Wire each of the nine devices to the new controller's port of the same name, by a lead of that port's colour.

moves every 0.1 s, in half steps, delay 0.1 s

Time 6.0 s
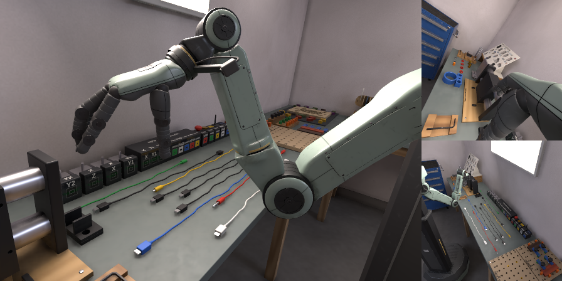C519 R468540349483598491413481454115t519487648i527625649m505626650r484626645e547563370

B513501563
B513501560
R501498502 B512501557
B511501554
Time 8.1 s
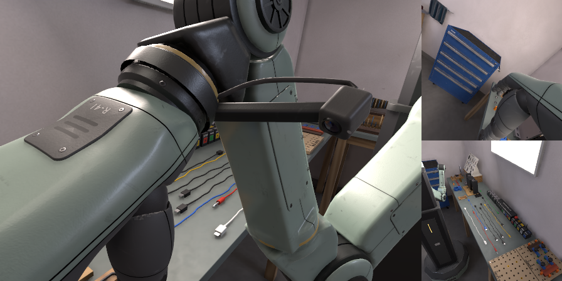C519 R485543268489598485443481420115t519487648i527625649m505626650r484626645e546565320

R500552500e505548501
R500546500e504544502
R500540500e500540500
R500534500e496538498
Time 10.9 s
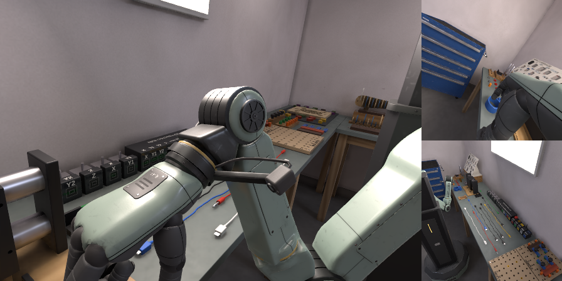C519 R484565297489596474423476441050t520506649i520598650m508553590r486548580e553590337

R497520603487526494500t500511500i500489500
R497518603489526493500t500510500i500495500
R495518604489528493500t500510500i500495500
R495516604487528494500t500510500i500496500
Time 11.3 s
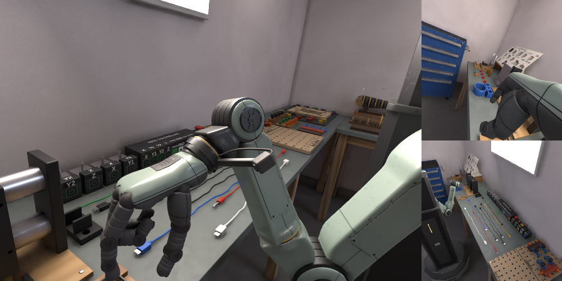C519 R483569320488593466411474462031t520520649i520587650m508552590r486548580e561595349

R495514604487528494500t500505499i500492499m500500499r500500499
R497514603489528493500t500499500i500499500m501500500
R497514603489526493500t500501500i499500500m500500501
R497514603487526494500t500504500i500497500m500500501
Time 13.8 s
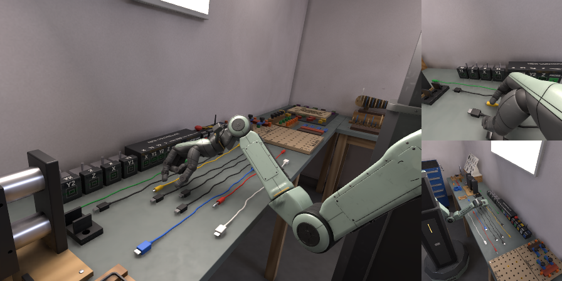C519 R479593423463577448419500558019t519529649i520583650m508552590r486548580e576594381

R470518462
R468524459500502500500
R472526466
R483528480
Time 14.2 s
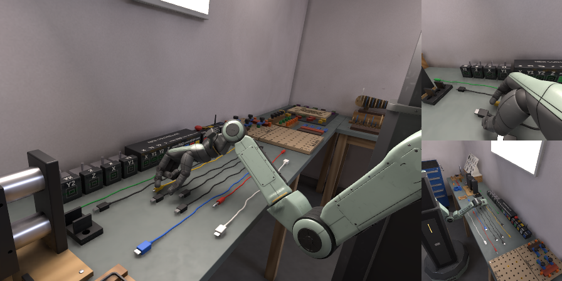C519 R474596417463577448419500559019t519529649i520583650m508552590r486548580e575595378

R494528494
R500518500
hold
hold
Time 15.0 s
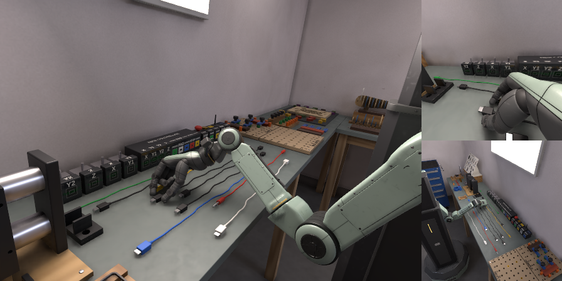C519 R472600415462576448419500559015t521533649i520581651m508552590r486548580e576596375

Rt498506499i501493499
Ri501494500
Rt498506499i501494500
Ri500495500
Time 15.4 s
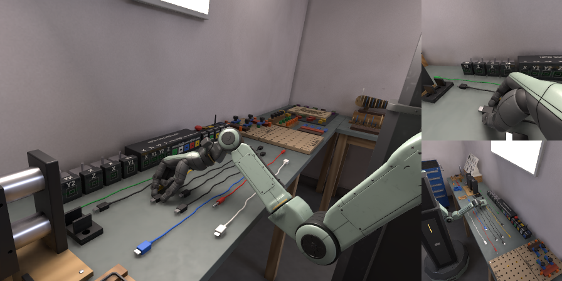C519 R472601414462576448419500559008t522536649i521574650m508552590r486548580e576596375

Rt498502500
Rt498507498i501492498m500500498r500500499
Rt499515495i502485494m500499496r500500496
Rt500522492i504479491
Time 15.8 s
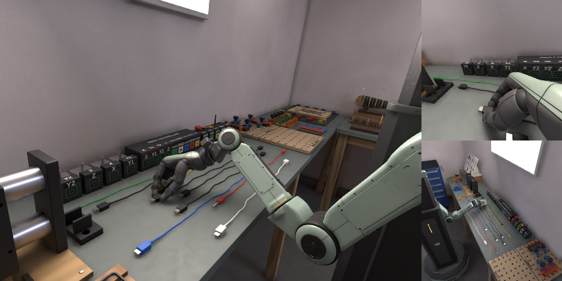C519 R472601415462576448419500559005t522538649i521572650m508552589r486548579e576596375

Ri504481492m500500496r500500496
Ri503481493m500500496r500500497
Rm500500496r500500497
Rm500500496r500501497
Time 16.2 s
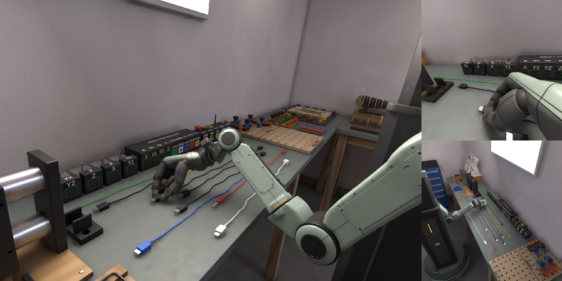C519 R472601414462576448419500559003t522539648i522571650m508552583r486548574e576596375

hold
R500492500m500500496r500501497
R498466501
R498452504501508502500t501518495i503483494m500501497r500501497
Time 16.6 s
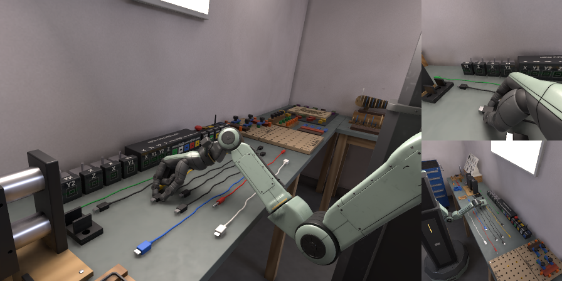C519 R472599414462577448419500559003t521539648i521571650m508552579r486550570e576596375

R496458509500520500500t501511497i502489497m500501498
R493474511500532500500t500509498i501491498m500501498r500501498
R491486512500542500500t500510497i501490497m500501499r500501499
R492496510500548500500t501512497i502487496
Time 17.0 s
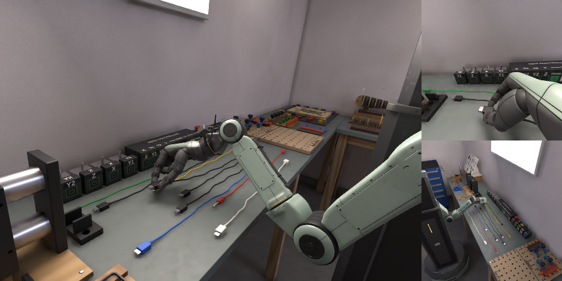C519 R470591417453577456431500573005t520539648i521572650m508553576r486551567e574596375

R490498511500550500500t502515496i503485495r500501500
R488500512502552499500t502517495i503483494
R487500513502552499500t502519494i503481493
R487502513500550500500t502521493i503479492
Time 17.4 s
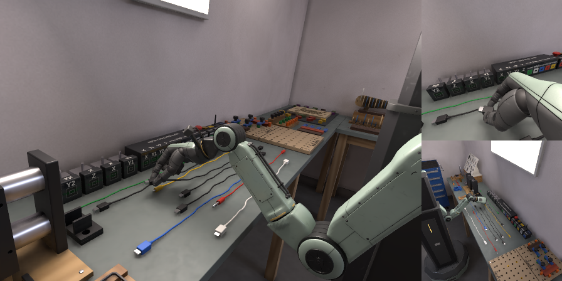C519 R467591421440577477464500593004t521539648i522572650m508554576r486552567e575598367

R487500513500550500500
R485500514502550499500
R484502512502552499500
R484500512500552500500
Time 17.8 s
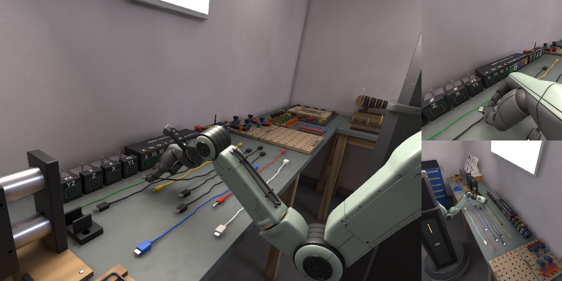C519 R464591425436577501502500600004t521540648i521571650m508554576r486552567e570597363

R482500513500550500500
R482500513502550499500
R481502511501552497500
R480502510499550498500
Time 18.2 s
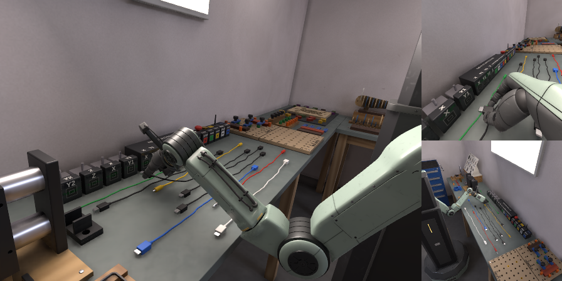C519 R461591429441576526540500592004t520540648i521571650m508554576r486552567e559592361

R483502510500546500500
R481504514500534500500
R472508519t503517494i503482493
R468514524499504498500t503511497i502489496
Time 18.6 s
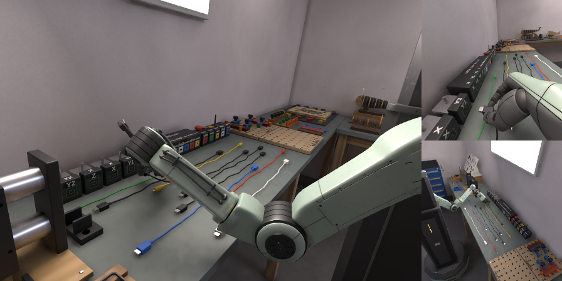C519 R457592433451576542565500576004t521540648i521571650m508554576r486552567e545583361

R468516524t502510498i501490497
R476512515t502512496i502488496
R490506506t501515495i502485495
Rt501512496i502487496
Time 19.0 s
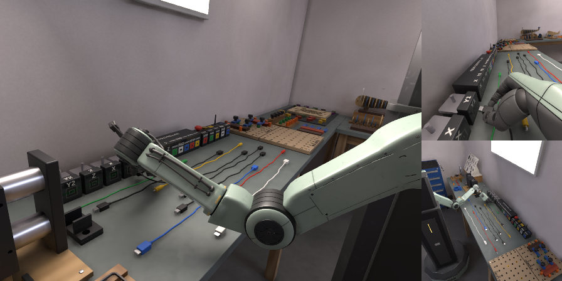C519 R451595437452577542566500575004t522539648i521572650m508554576r486552567e540578364

Rt501508498i501490497
hold
R498500501t501509498
R495498503
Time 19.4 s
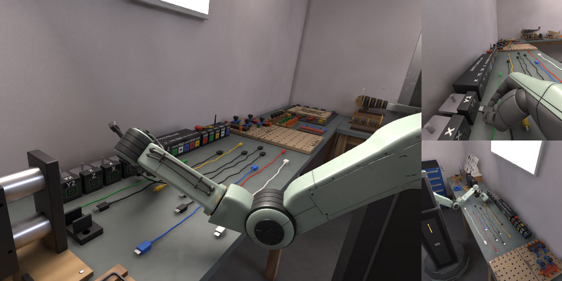C519 R451595437452577542566500575005t521539648i521572650m508554576r486552567e540578364

R494498506501498502500
R494498506
R494498506
R491498505
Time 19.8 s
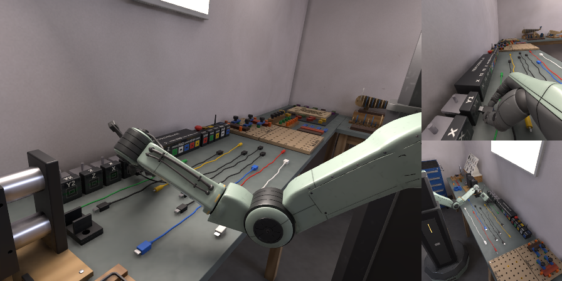C519 R449595438451576542565500576005t521539649i521572650m508554576r486552567e539577365

R492500502
hold
R496498498
R496500498
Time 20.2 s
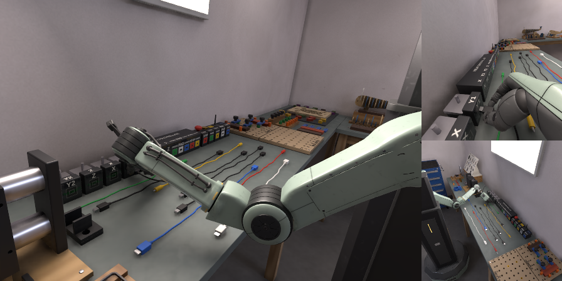C519 R448595439451576542565500576005t521539649i521572650m508554576r486552567e538576365

R495500499
R494502501t502511497i502488497
R493502504t502513496i502486496
Rt502515495i503484494
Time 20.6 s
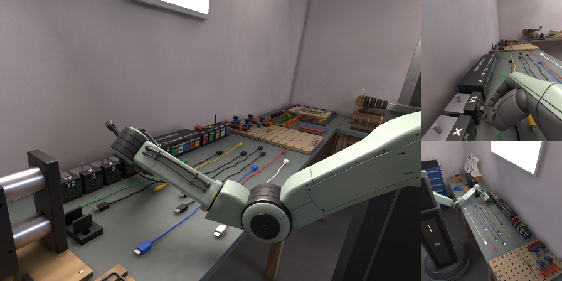C519 R448595439451576542565500576004t522539649i521572650m508554576r486552567e538575365

R493500504t502517494i503481493
Rt502519494i503479493
Rt503520493i504479492
hold
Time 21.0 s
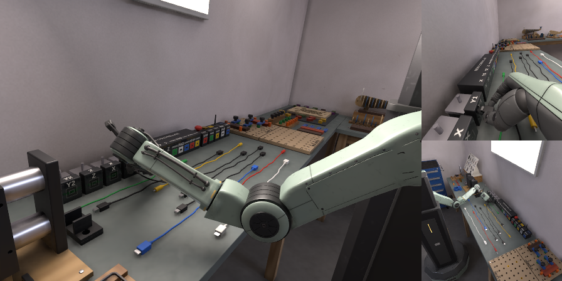C519 R447595439451576542565500576004t521540648i521572650m508554576r486552567e537575365

hold
R492502502501500502500t503529489i505470487
R488502507t504532487i506467485
R485502509500502500500
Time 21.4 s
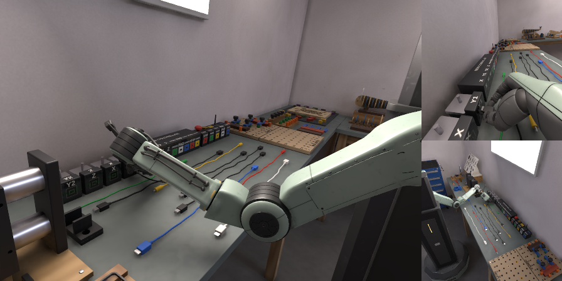C519 R447595439451576543565500576003t521540648i521572650m508554576r486552567e537575365

R483504510
R481506511
R479506512t504531487i507466484
R482506509
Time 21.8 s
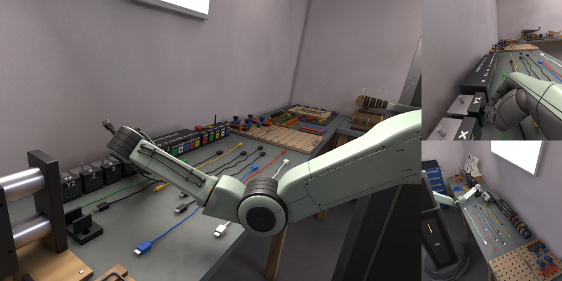C519 R445595441452576543566500575002t518542647i521573650m508554576r486552567e535572366

hold
hold
R491506505
R498504501501496502500
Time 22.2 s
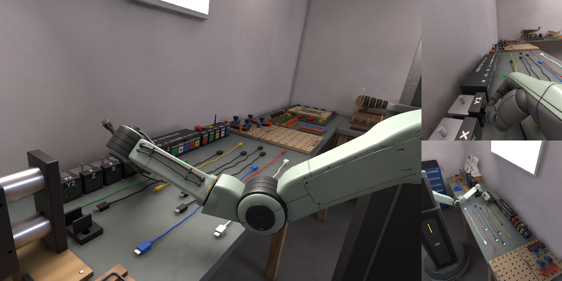C519 R445595441452576543567500575002t517542647i521573650m508554576r486552567e535572367

R502504499500494500500
R505502497500494500500
R505502497
Rt504531486
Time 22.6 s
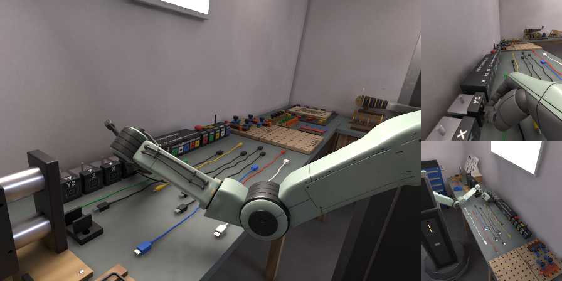C519 R446595441450576542564500577002t519541648i521572650m508554576r486552567e537575366

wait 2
Rt501516495i503482494
R502498496t500500501i500499500
Rt500499500i500501500
R504494495
R511474491t500500499i500500499
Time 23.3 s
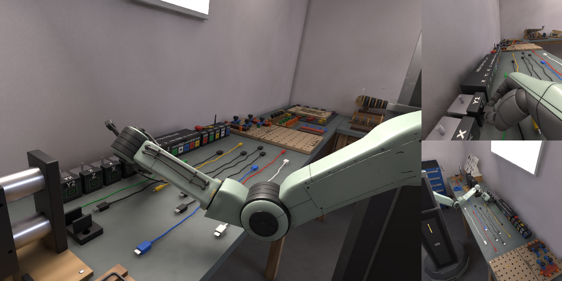C519 R446595440450576542564500577005t519539648i521575651m508554576r486552567e537575366

R517456485500496500500t500499499i500500499
R520464476500482500500t500495500i499504500m500500502r500499502
R524486467499466498500t500493501i499506500r500498506
R527494463500458500500t500494501m500499508r500499506
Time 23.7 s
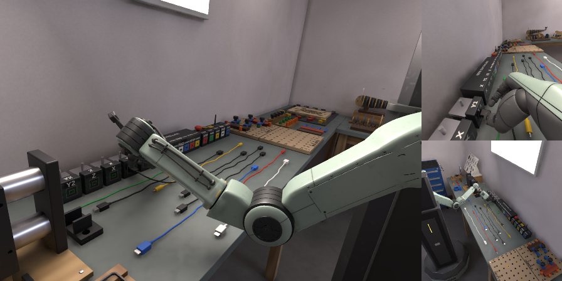C519 R449588437447576538559500581008t519538647i521576650m508554576r486552568e540578365

R524498455500448500500m500499505r500499507
R521500450500438500500i500501500m499499508r500499506
R508500460500436500500m499500507r500498505
R497500472500434500500
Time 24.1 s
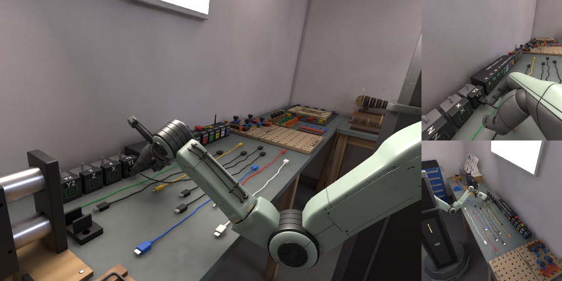C519 R454587426437576515523500597015t519532648i520581650m508552584r486549577e556590362

R484502477500432500500
R479502477498432501500m500500501
R478502479498432501500
R478506479500434500500
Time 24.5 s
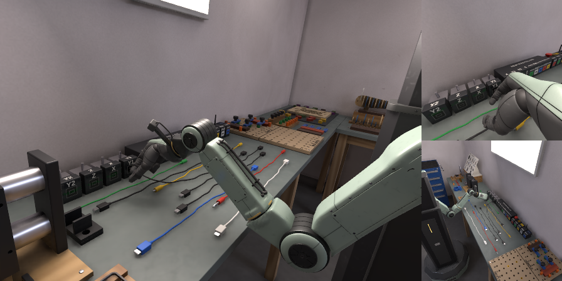C519 R451588418438577483472500596016t519532648i520581650m508552589r486548579e563593367

R475514475500434500500
R477520474497436499500
R482518478497446499500
R488514484498462501500
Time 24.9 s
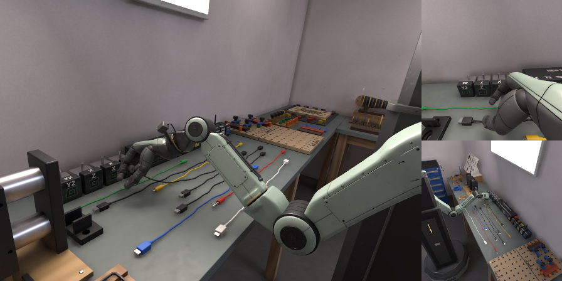C519 R447590411455577455429500571015t519532648i520581650m508552589r486548579e560589376

R495508491498480501500
R499504498
hold
hold
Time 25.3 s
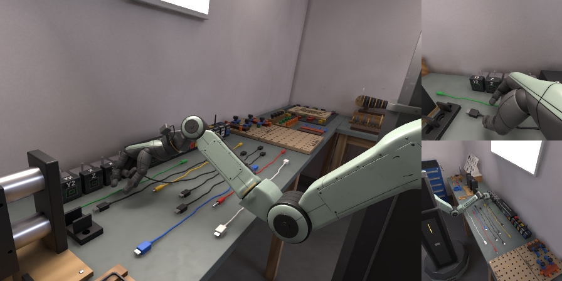C519 R446592409464577447418500557015t519532648i520581650m508552589r486548579e558586379

R485508479
R471516459
R467524454500502500500
R473526460
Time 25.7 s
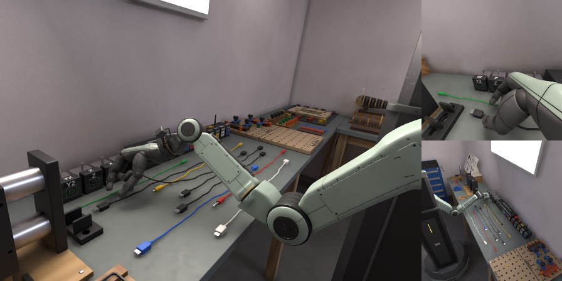C519 R442594404464577447418500557015t519532648i520581650m508552589r486548579e557586377

R485528476
R495528491
R499516498
hold
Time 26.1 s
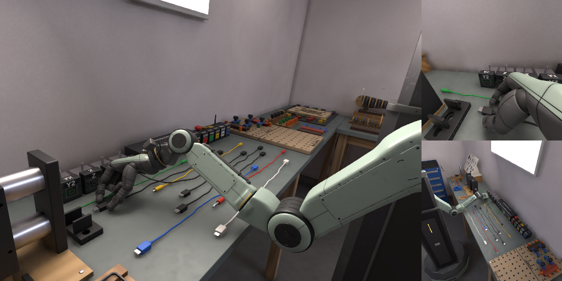C519 R438600399463577447418500557015t520532648i520581650m508552589r486548579e557587374

R500504500
Rt499499500
Rt499500500i500499500
Rt498504500i500495500
Rt499504500
Ri500495500
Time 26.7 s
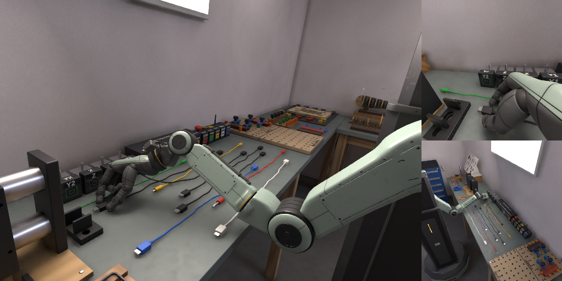C519 R438600399463577447418500557013t521533649i521579650m508552589r486548579e557587374

Rt498504500i500495500
Rt498504500i500495500
Ri501494500
Rt498505500i501495500
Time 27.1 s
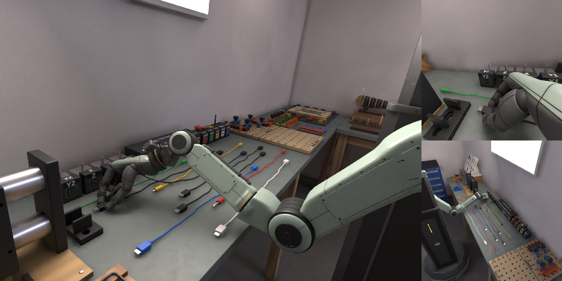C519 R439600399463577447418500557008t521536649i521573650m508552589r486548579e557588374

Rt498502499i500498499
Rt499510497i501492497m500500499r500500499
Rt500518494i503484494m500500496r500500497
Rt500523492i503480492r500500496
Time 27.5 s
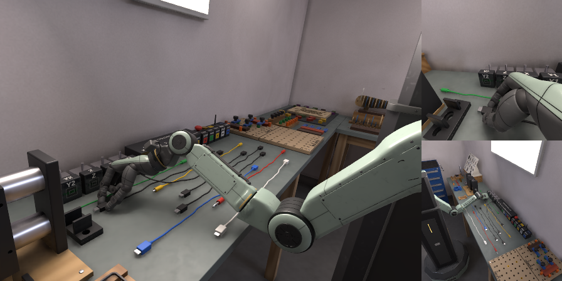C519 R438601399463577447418500557005t521537649i521570650m508552589r486548579e557588374

Rt500522493i503480492m500500496r500500496
Rm500500496r500500497
Rm500500496r500501497
Rt500521493m500500496r500501497
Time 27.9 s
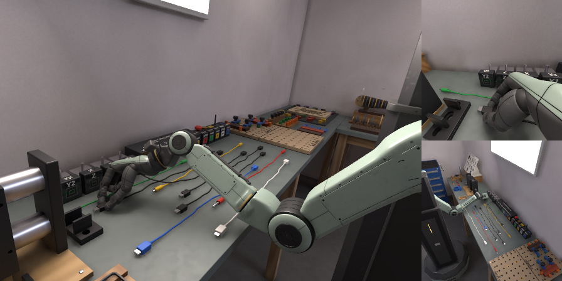C519 R438601399463577447418500557004t522538648i521570650m508553583r486548574e557588374

hold
R500498500m500500496r500501497
R500478500
R501454502500502500500t500518495i503483494m500501497r500501497
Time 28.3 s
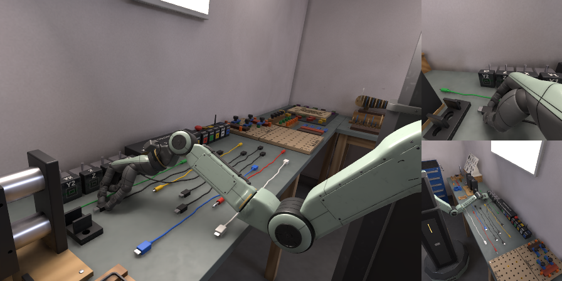C519 R439600399463577447418500558004t521538648i521570650m508553578r486550570e557588374

R506452506500514500500t501511497i502489496m500501498r500501498
R511468510500528500500t501509498i501491498m500501498r500502498
R512484512500538500500t501510497i501490497
R513492513500546500500t501512497i502487496
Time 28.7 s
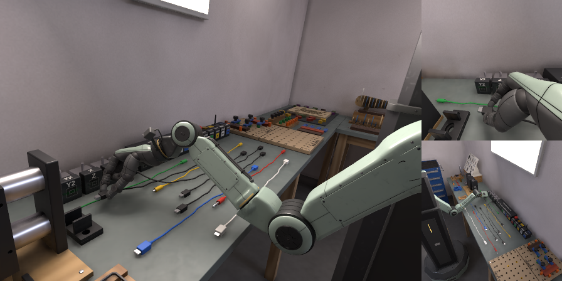C519 R440591401456577453428500569005t520538648i521571650m508554576r486552567e557588373

R514498515500550500500t502515496i503485495
R514498515502550499500t502517495i503483494
R514500515502550499500t502519494i503481493
R512502516500550500500t503521493i503479491
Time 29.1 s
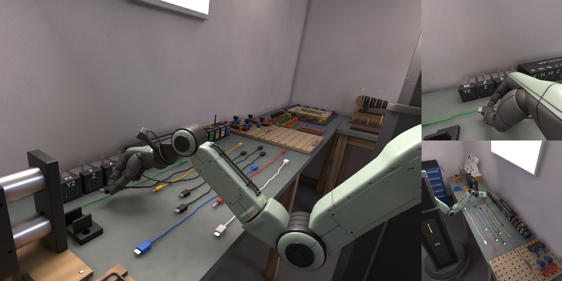C519 R442591405442577473458500591005t520538648i522571650m508554575r486552567e560592365

R509502515500550500500
R509500515502552499500i504480492
R511500514502552499500
R511500514502550499500
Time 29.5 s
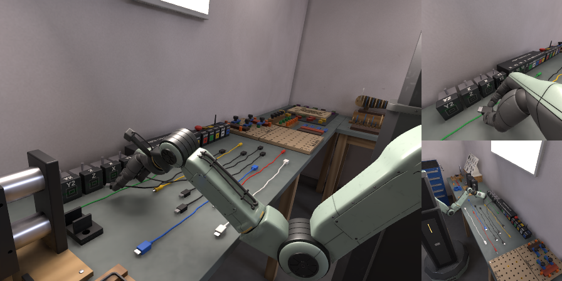C519 R444591410435576497496500600005t521538648i522570650m508554575r486552567e558592360

R509502515501550497500
R508500516499552498500
R505500516499552498500
R504502514502550499500
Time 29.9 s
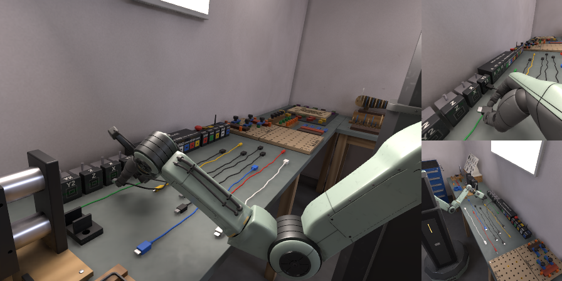C519 R447591414439576522534501594005t521538648i523570650m508554575r486552567e551588356

R501502513502548499500
R497502514499542498500
R488506519499528498500t504521493i502480492
R481512526499512498500t504518495i501483494
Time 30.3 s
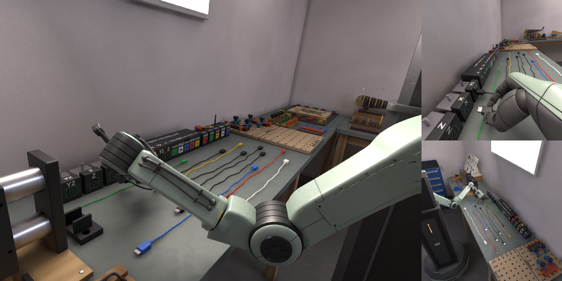C519 R447591418450576541563500578005t521538648i523570650m508554575r486552567e540580355

R476516526t503511497i500489496
R473514521500500500500t503510497i501491497
R483508510t502512496i502488496
R494502501t501514496i502486495
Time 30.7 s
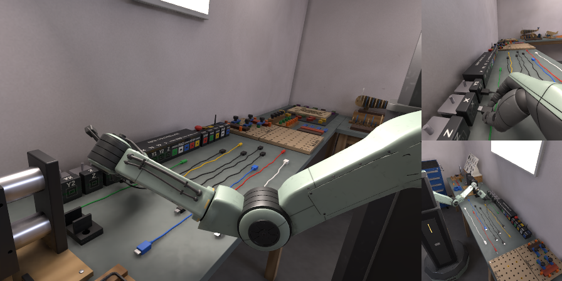C519 R442594423452577542565500576005t523538648i521571650m508554575r486552567e534574358

Rt501512497i502487496
Rt500509498i501491497
hold
R499500503500498500500
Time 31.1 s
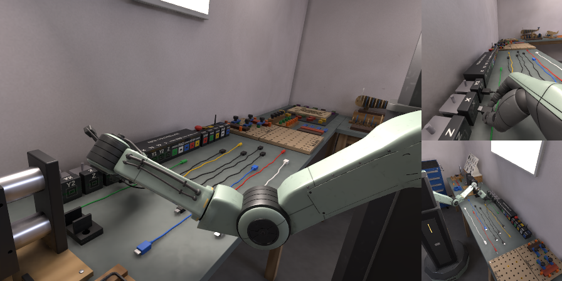C519 R441595423451577542565500576005t522538649i521571650m508554575r486552567e534573358

R496500505501494502500
R492498507501494502500
R494498506
R495500503
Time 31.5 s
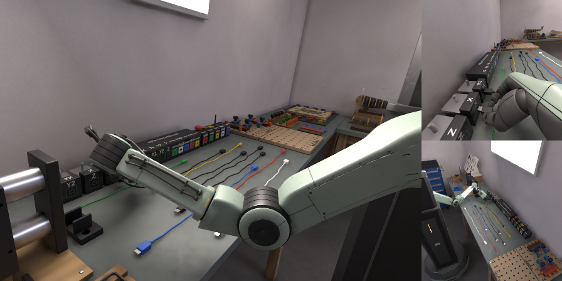C519 R440594424450576541563500578006t522538649i521571650m508554575r486552567e534574359

R496502500
R495500499
R495498496
R495500499
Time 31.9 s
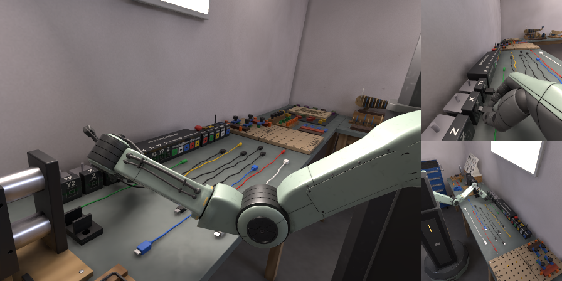C519 R439595424450576541563500578005t522538649i521571650m508554575r486552567e534573359

R495500503t501511497i502488496
R495500503t501513496i502486495
R493502504t502515496i503484495
R493502504t502517495i503482494
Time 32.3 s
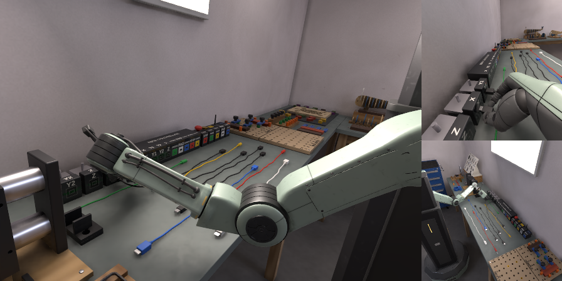C519 R439595425450576541563500578005t522538648i521571650m508554575r486552567e533572359

Rt502519494i503480493
Rt502520493i504479492
hold
Rt502519494
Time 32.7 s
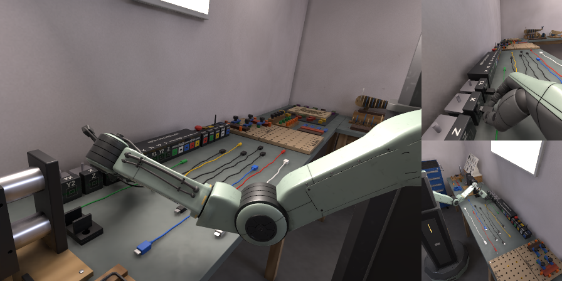C519 R439595425450576541563500578004t522539648i522571650m508554575r486552567e533572359

Rt502520493i503477491
R493502504t503530488i505468485m500500501r500500501
R490502506500500500500t503532487i506467484
R486504508
